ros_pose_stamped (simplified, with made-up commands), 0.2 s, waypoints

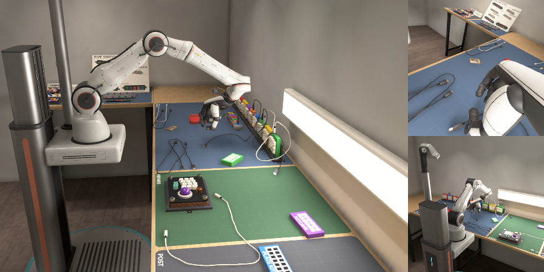R 569 147 77, -30 -8 -95, -36 93 3, 16, tips 24 40 155, 24 93 157, 9 61 105, -14 57 94, -30 56 85. Base. Camera 354 -1505 659, 12 93 -35, 99 -12 1
pose: {position: {x: 0.5694, y: 0.1475, z: 0.0772}, orientation: {x: 0.182, y: -0.971, z: 0.014, w: 0.156}}
gripper: {position: 0.0160}
thumb: {thumb_x: 0.0243, thumb_y: 0.0401, thumb_z: 0.1548}
index: {index_x: 0.0244, index_y: 0.0933, index_z: 0.1567}
middle: {middle_x: 0.0091, middle_y: 0.0615, middle_z: 0.1053}
ring: {ring_x: -0.0141, ring_y: 0.0574, ring_z: 0.0936}
little: {little_x: -0.0304, little_y: 0.0557, little_z: 0.0847}
base: {forward: 0.0000, left: 0.0000, turn_left: 0.000}

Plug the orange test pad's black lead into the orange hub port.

pose: {position: {x: 0.5691, y: 0.1481, z: 0.0763}, orientation: {x: 0.256, y: -0.954, z: 0.036, w: 0.155}}
gripper: {position: 0.0158}
thumb: {thumb_x: 0.0244, thumb_y: 0.0395, thumb_z: 0.1549}
index: {index_x: 0.0238, index_y: 0.0928, index_z: 0.1566}
middle: {middle_x: 0.0091, middle_y: 0.0615, middle_z: 0.1055}
ring: {ring_x: -0.0142, ring_y: 0.0573, ring_z: 0.0936}
little: {little_x: -0.0300, little_y: 0.0558, little_z: 0.0847}
